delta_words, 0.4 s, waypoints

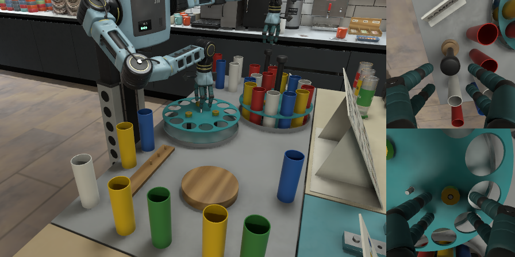R 45 502 1113, 0 100 0, -24 0 97, 54, tips 18 -35 131, 19 35 131, -19 35 131, -19 -35 131. L 394 335 1496, -1 100 0, -53 0 -85, 50, tips 19 33 131, 19 -33 131, -19 -33 131, -19 33 131. Base. Camera 593, 0 50 87, 100 0 0

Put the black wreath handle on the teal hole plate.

R left 50 up 103 near 89 ccw 3 close 1t500500500i500500500m500500500r500501500 L near 1 tipaway 0 open 1t500499500i500500500m500500499r500500500 B500500500
